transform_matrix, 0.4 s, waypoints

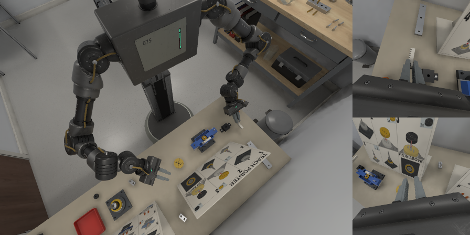R 538 -251 1048, 53 47 -71, 66 -75 0, 17. L 470 272 902, 66 3 -75, 4 -100 0, 8. Base. Camera 617 -207 1837, -36 17 -92, 52 86 -4
right matrix: 0.532 0.662 0.527 0.538 0.469 -0.749 0.468 -0.251 0.705 -0.002 -0.709 1.048; gripper: 0.017
left matrix: 0.748 0.040 0.662 0.470 0.028 -0.999 0.028 0.272 0.663 -0.003 -0.749 0.902; gripper: 0.008
base: 0.000 0.000 0.000

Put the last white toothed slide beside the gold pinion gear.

right matrix: 0.533 0.662 0.527 0.538 0.469 -0.749 0.468 -0.252 0.705 -0.002 -0.709 1.048
left matrix: 0.679 -0.425 0.599 0.460 -0.317 -0.905 -0.283 0.203 0.662 0.002 -0.749 0.932; gripper: 0.000
